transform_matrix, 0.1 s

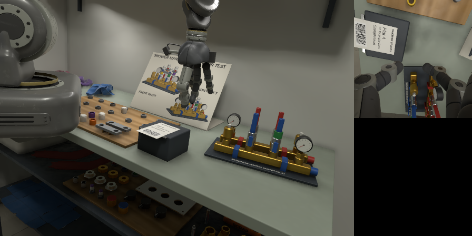R 485 130 163, 2 1 -100, 70 71 3, 39, tips 0 -32 176, 30 122 159, 0 30 178, -30 124 157. Camera 172 -561 330, 36 88 -30, 93 -34 12
matrix: -0.712 0.702 0.023 0.485 0.703 0.712 0.014 0.130 -0.006 0.026 -1.000 0.163; gripper: 0.039; thumb: 0.000 -0.032 0.176; index: 0.030 0.122 0.159; middle: 0.000 0.030 0.178; ring: -0.030 0.124 0.157

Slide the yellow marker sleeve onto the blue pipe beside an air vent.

matrix: -0.603 0.797 0.015 0.446 0.798 0.603 0.012 0.164 0.001 0.019 -1.000 0.147; index: 0.030 0.125 0.157; ring: -0.030 0.124 0.158
